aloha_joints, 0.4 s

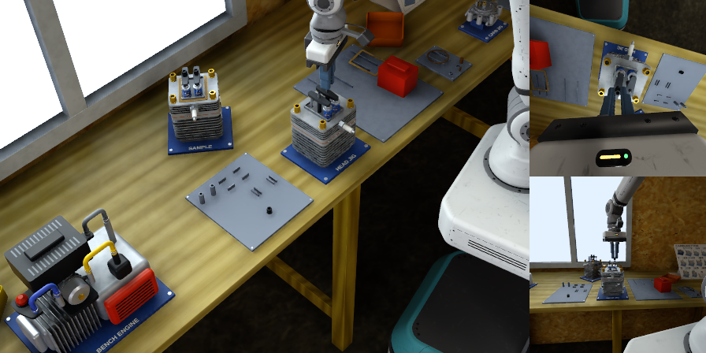R joints -20 8 111 0 61 -167, 470 149 198, 0 0 -100, -12 99 0, 9. Torso joints 464. Base. Camera -150 1203 1247, 41 -53 -74, -83 -56 -6
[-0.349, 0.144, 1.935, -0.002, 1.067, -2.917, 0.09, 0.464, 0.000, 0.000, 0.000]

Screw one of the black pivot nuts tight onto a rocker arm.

[-0.346, 0.152, 1.953, 0.004, 1.034, -2.800, 0.06, 0.464, 0.000, 0.000, 0.000]
